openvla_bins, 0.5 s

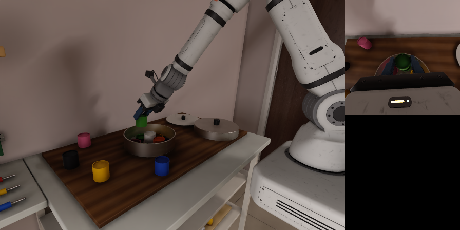R -124 0 768, -57 56 61, 61 -21 76, 43. Camera 357, 4 -95 -30

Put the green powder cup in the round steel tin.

127 131 133 128 129 128 76
